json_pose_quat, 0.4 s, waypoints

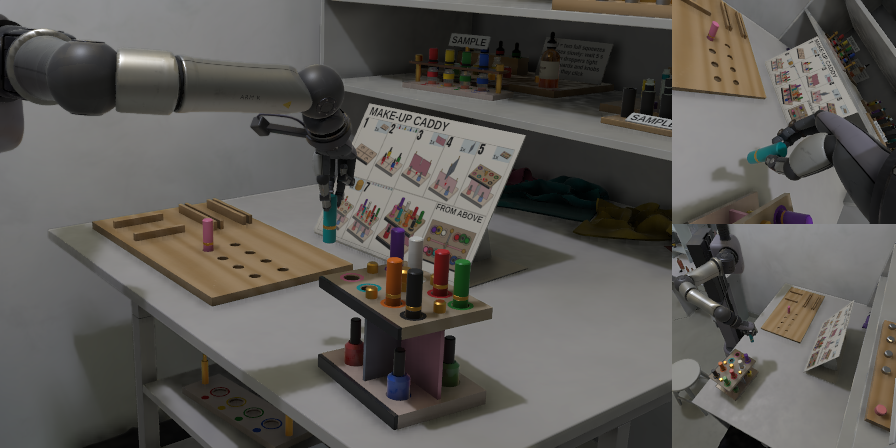R 242 -547 981, 0 0 -100, 98 18 0, 13, tips 13 25 104, 20 50 105, 6 51 105, -8 36 47. Base. Camera -838 -1145 1327, 84 46 -30, 48 -88 2
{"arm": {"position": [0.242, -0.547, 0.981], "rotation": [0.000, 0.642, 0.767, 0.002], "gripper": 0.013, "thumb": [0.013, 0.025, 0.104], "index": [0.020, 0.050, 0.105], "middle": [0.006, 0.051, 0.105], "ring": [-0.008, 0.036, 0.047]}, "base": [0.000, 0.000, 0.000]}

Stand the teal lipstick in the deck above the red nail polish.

{"arm": {"position": [0.166, -0.639, 0.993], "rotation": [-0.001, 0.747, 0.665, 0.001], "gripper": 0.000, "thumb": [0.014, 0.034, 0.101], "index": [0.019, 0.045, 0.103], "middle": [0.005, 0.046, 0.104], "ring": [-0.008, 0.036, 0.046]}}
